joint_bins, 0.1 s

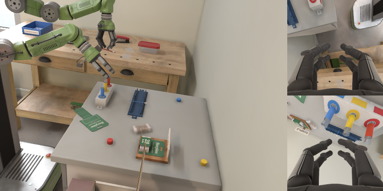R joints -32 -15 43 83 122 84 78, 583 -39 147, 77 -13 -63, -15 91 -38, 14, tips 18 -15 147, 18 15 146, -18 15 147, -18 -15 147. L joints 12 -20 86 49 132 145 101, 496 245 176, 8 -14 -99, -97 22 -11, 25, tips 18 21 147, 18 -20 147, -18 -20 147, -18 20 147. Torso joints 841. Base. Camera 831 -1124 679, -5 87 -50, 99 13 11

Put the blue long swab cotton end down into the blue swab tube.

134 133 132 118 136 127 84 29 128 128 128 128 128 128 128 128 128 128 128 128 128 128 128 128 128 128 128 52 128 128 128 128 128 128 128 128 128 128 128 128 128 128 128 128
